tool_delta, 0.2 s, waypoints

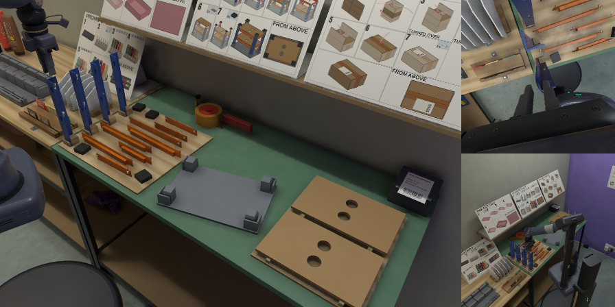R -575 527 1099, 0 100 0, 80 -1 -60, 20. Base. Camera 817, 1 62 79, 100 -2 0

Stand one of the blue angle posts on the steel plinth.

R500501510 B500500500
